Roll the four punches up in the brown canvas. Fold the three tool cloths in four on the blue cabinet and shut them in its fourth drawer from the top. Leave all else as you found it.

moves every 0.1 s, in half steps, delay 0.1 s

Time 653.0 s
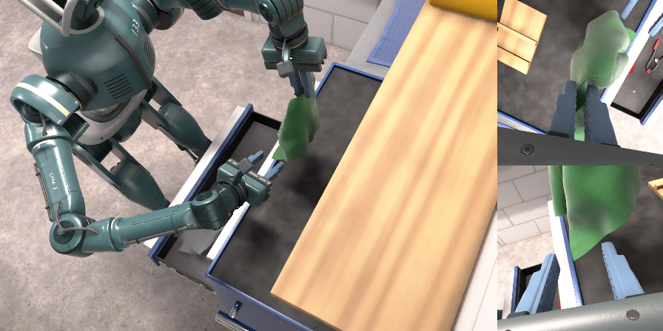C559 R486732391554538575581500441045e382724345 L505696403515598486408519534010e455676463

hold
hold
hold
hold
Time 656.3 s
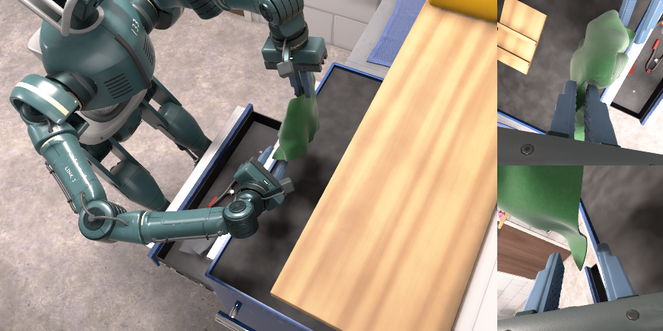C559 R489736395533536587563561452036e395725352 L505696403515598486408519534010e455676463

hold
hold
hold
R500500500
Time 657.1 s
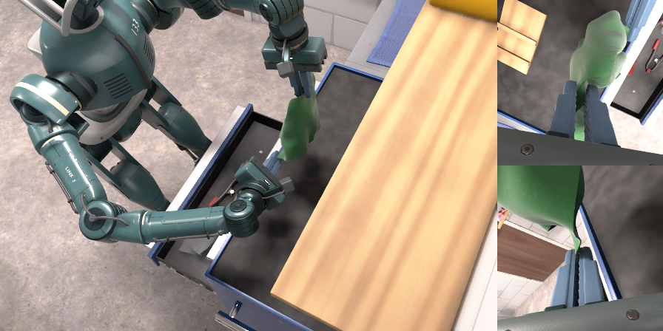C559 R489737396533536587563561452002e395725352 L505696403515598486408519534010e455676463

hold
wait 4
R494498501495498499500 L500500504498502501500
R487494501489494497500 L495502515494502501500
R479490503482490497500 L488506530489504502500e586476624
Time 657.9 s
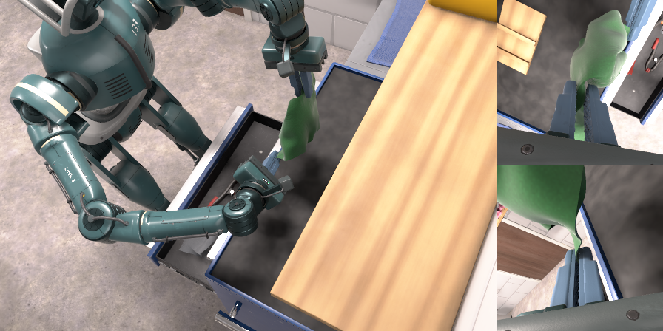C559 R487736396532539587564558450002e395724351 L505696404515598485408519534010e461674470

R473488504476488495500 L480510544486506504500
R468484505474488495500 L477512544485506506500
R467486503474486495500 L477512536485506506500
R468484505474486495500 L477516536485506506500
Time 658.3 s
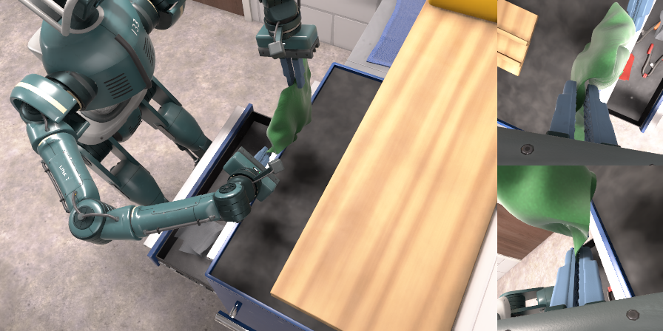C559 R481733397526554580571546447002e392718349 L500698413511596473409521536010e474673495

R469482506472486496500 L478518538487506505500
R469482506470488497500 L477518536488506507500
R468482505471492498500 L476520535489504509500e516516560
R468480505472492500500e489458497 L473522534492504509500
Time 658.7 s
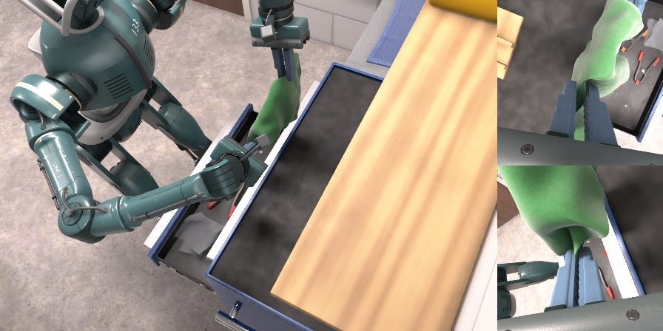C559 R474729398521569569577532445002e390711348 L495703421505593464409520537010e480678511

R467480507470492501500e493454500 L473526534492506509500
R468478509469492499500 L475528533491506508500
R469478506469492499500 L475530533492506509500
R469478506470492501500 L474532531492506509500
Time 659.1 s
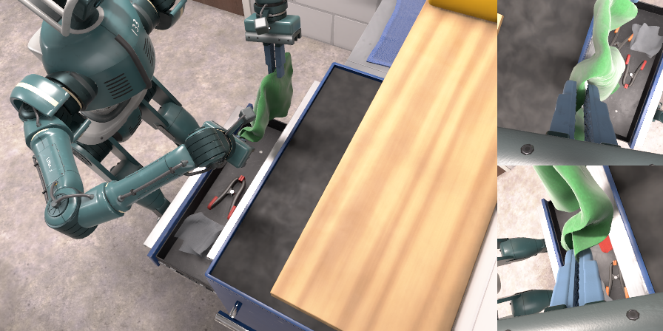C559 R466725400518583552581518444002e388701348 L489709429498590457410517540010e482683523

R470478508470492501500 L475534528489506509500
R471478510470492501500 L474536527489506509500
R473478509470494501500 L475536524490504511500
R475478508470498501500 L475538521490504511500
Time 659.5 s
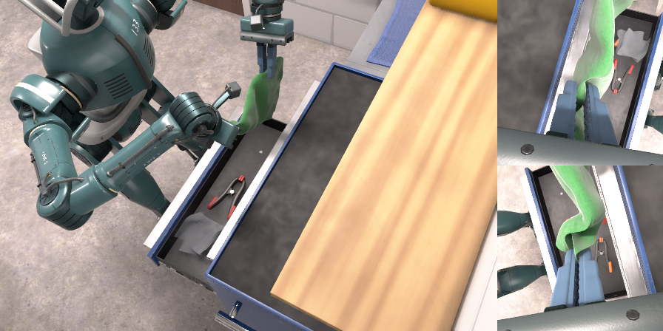C559 R460720402515593532584506445002e388693350 L483716435490586450410514542010e483691534

R475480508472500500500 L474540520490506511500
R475480508472500500500e497458515 L474546520490506511500e495532542
R475480508470500501500 L476548519490506511500e493534543
R477478509469500499500 L476550519488506512500e491534540
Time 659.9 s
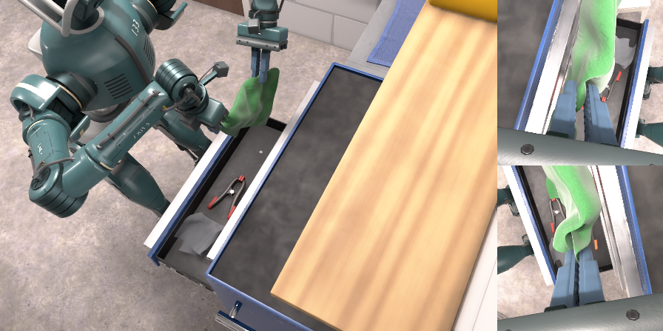C559 R454715403515598511583493445002e388684353 L477726439481580444411510545010e482699543

R477480509472500500500 L477552516488506512500e490534538
R481484507477500500500 L480546514492504509500e492534530
R487488505484500500500 L484534509494502506500e493522520
R492494502491500501500 L491520505498502504500e496510509
